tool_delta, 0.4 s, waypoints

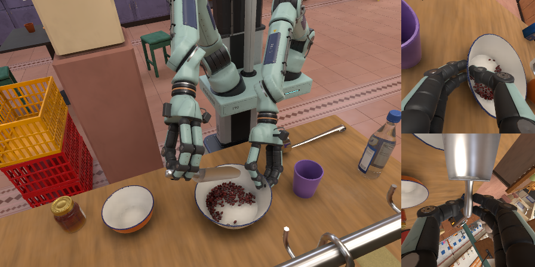R -90 447 410, -11 63 -77, 62 -56 -55, 14, tips 0 -19 176, 15 17 178, -15 19 178. L 132 627 509, -16 70 -69, -81 -50 -32, 0, tips 0 11 176, 15 -8 177, -15 -9 177. Camera 683, -5 64 77, 100 9 0

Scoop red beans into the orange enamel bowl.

R506535492475498476486t500528486i500476489m500475489 L500500500500500500501t500472483i500520490m500519491
